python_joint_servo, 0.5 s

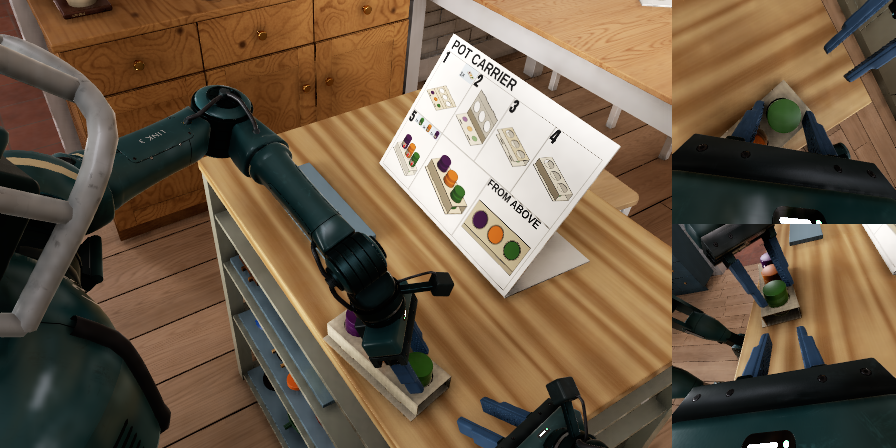R joints 53 5 -30 44 -94 96 -90, 531 2 55, -32 80 -50, 93 37 -1, 36. L joints 82 42 -99 111 -120 59 48, 485 101 53, 38 -24 -89, -51 -86 1, 55. Torso joints 380. Camera 226 -325 769, 23 70 -68, 95 -30 0
right.servo_j([0.929, 0.079, -0.519, 0.776, -1.636, 1.670, -1.569])
right.gripper.move(0.036)
left.servo_j([1.436, 0.731, -1.725, 1.943, -2.090, 1.037, 0.830])
left.gripper.move(0.055)
torso.move(0.380)

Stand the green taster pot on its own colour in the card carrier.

right.servo_j([0.928, 0.080, -0.519, 0.779, -1.636, 1.670, -1.567])
left.servo_j([1.536, 0.781, -1.649, 2.042, -1.967, 1.148, 0.819])
